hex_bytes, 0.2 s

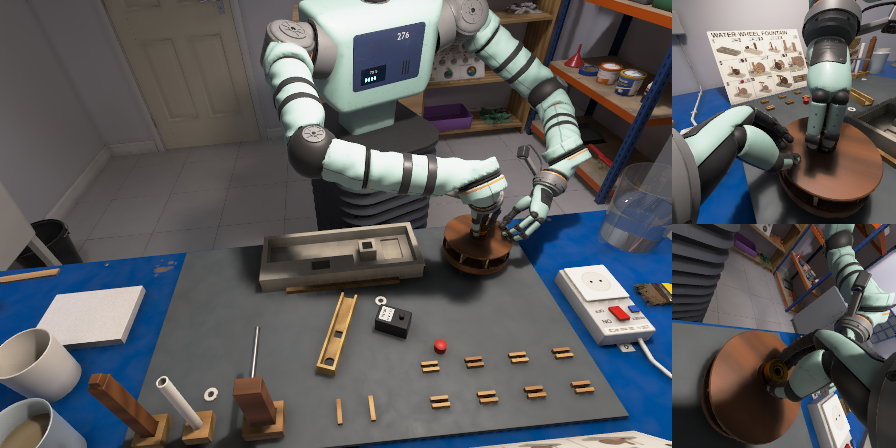R 275 547 589, -1 100 -2, 71 2 70, 26, tips 11 20 104, 18 60 105, 3 58 104. L 330 554 588, -67 74 -1, 6 6 100, 16, tips 13 -25 105, 18 -54 106, 4 -54 105. Base. Camera 650, -5 66 75, 100 7 0

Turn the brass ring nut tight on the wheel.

7F98037FE80F812D23D9A8007A581C80A8438107F481D80B805802801800800800C5F800800800800800800800800800800800800
